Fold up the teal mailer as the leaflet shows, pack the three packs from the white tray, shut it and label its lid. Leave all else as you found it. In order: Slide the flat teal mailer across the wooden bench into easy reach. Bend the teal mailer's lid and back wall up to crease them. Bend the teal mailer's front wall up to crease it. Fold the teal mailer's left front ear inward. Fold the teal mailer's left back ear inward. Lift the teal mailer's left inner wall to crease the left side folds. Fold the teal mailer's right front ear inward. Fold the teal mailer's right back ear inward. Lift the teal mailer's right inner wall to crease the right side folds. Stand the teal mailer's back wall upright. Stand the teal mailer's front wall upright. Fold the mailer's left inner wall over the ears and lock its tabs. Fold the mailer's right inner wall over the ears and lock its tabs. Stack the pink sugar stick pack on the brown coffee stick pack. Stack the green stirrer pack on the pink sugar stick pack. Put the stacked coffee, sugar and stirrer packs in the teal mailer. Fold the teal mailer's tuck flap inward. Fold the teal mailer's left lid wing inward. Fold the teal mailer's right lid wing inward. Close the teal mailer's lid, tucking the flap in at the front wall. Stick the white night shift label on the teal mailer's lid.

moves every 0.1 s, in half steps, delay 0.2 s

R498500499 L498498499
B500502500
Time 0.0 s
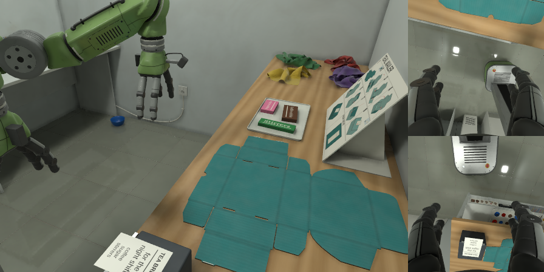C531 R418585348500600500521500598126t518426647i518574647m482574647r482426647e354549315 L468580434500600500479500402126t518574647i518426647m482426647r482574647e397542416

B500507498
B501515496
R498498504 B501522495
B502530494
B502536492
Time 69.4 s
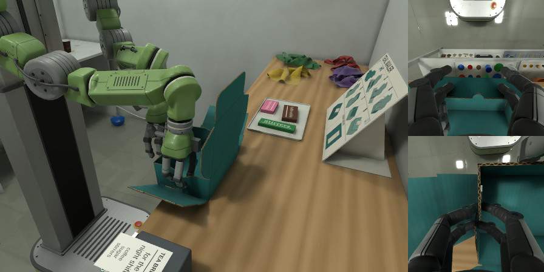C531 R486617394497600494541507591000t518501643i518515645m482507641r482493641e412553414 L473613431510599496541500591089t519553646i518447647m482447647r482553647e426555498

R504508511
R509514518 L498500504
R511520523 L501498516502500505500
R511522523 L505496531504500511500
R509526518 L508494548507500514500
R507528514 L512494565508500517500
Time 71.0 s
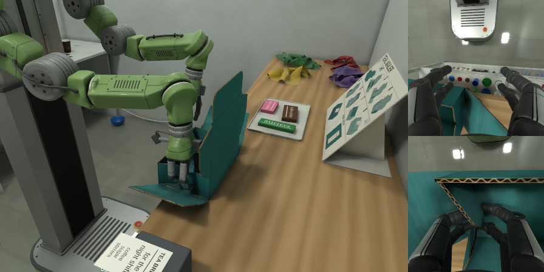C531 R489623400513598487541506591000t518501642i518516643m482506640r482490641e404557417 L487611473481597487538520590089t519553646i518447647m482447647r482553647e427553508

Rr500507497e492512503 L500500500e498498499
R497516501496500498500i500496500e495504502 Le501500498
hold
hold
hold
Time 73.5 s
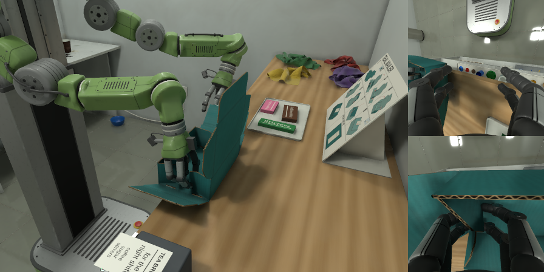C531 R489623400518597485542506591000t518501642i518516642m482506640r482490641e401559418 L510611489470584455531553579089t519553646i518447647m482448647r482553647e453549513

L485470466512502499500
L493484481
L499494493502500501500
hold
hold
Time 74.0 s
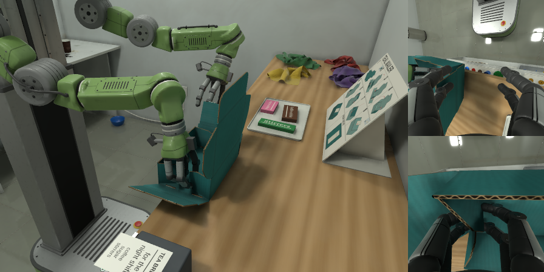C531 R489623400518597485542506591000t518501642i518516642m482506640r482490641e402559418 L505602479470586459532549581089t519553646i518447647m482447647r482553647e448545509

L485486471505500498500t500495500i500505500m500504500r500496500
L473472443511502494500
L467472429514502493500m500505500r500496500
L467480429512502493500t500498500i500505500m500505500r500496500
L468492432516502490500i500505500m500505500r500496500
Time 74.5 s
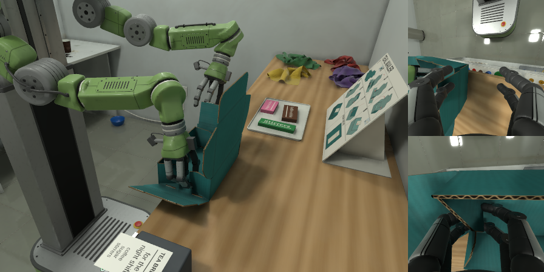C531 R489623400518597485542507591000t518501642i518516642m482506640r482490641e402559418 L503599474471588463533546583083t519549646i518450647m482450647r482550647e445544507

L471504435519502487500t500498500i500505500m500505500r500496500
L473518439522504482500t500497500i500505500m500505500r500495500
L474530446524504476500t500497500i500505500m500505500r500495500
L478540457523502473500t500496500i500505500m500505500r500495500
L484544468523500473500t500495500i500505500m500505500r500495500
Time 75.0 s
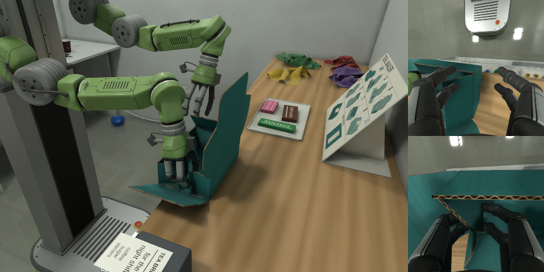C531 R489623400518597485542506591000t518501642i518516642m482506640r482490641e402559418 L495598457481596479539528588073t519546646i518457647m482461646r482545647e438545502

L491544482520500481500t500495500i500505500m500504501r500495500
L495542491517502488500t500495500i500505500m500504501r500495500
L499540497511500496500t500495500i500505500m500503501r500495500
L502538501t500495500i500505500m500504501r500495500
L504534506t500495501i500505500m500499501r500495500
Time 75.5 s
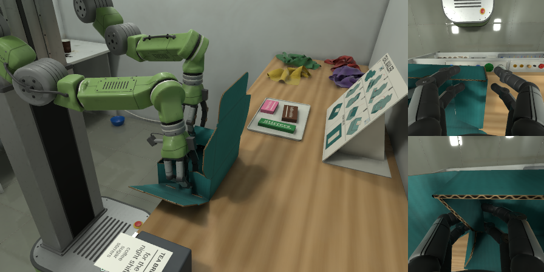C531 R489623400518597485542506591000t518501642i518516642m482506640r482490641e402559418 L492609450500600498543502590059t519540646i518464647m482471646r482538647e433551499

L505530509t500495500i500505500r500495500
L503524508t500495500i500505500r500495500
L503520508t500495500i500505500r500494500
L504516506t500495500i500505500r500494500
L504514506t500495500i500505500m500501500r500494500
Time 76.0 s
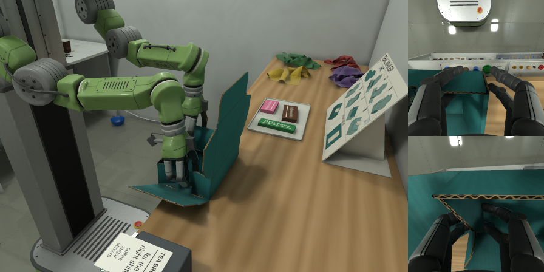C531 R489623400518597485542506591000t518501642i518516642m482506640r482490641e402559418 L493617451500600500542500591043t519531647i518471647m482470647r482530647e433554499

L504510506t500495500i500505500r500494500
L504508506t500495500i500505500r500494500
L502504505501500498500t500495500i500505500r500494500
L502502505t500495500i500505500r500494500
L502498505t500495500i500506500r500494500
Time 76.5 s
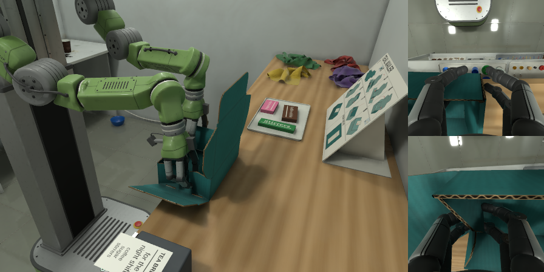C531 R489623400518597485542506591000t518501642i518516642m482506640r482490641e402559418 L494620452500600500542500591030t519524647i518478647m482470647r482522647e433554499

L502498505t500495500i500506500m500501500r500494500
L501496503t500495500i500506500r500494500
L502494501t500495500i500506500r500497500
L500494500t500495500i500506500m500502499r500499499
L500494500t500495500i500506500m500502499
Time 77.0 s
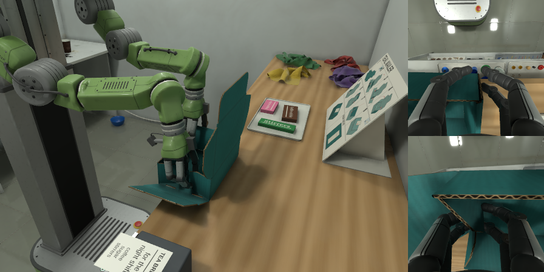C531 R489623400518597485542506591000t518501642i518516642m482506640r482490641e402559418 L494620454500600500542500591014t519516647i518486647m482468647r482515647e432555500

Lt500495500i500506500m500502499
Lt500495500i500505500m500501500
Lt500495500
Lt500499499i500503499m500502499r500497499
Lt500492496i500514493m500515497r500486495
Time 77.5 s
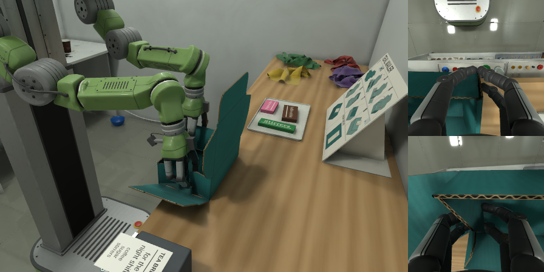C531 R489623400518597485542506591000t518501642i518516642m482506640r482490641e402559418 L494619454500600500542500591000t519508647i518494647m482466647r482515647e432554500

Lt500498498i500506497m500507499r500494498
hold
hold
Lt500497499
Lr500495498
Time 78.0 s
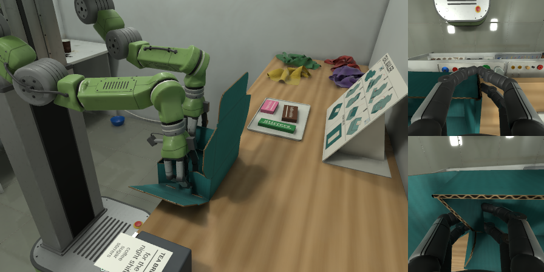C531 R489623400518597485542506591000t518501642i518516642m482506640r482490641e402559418 L494619454500600500542500591000t519508646i518496647m482471646r482514647e432554500

hold
Lt500498499
hold
hold
Li500504498
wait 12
Lm500510501r500484493
Lm500507502
Lt500497499
Li500505498
hold
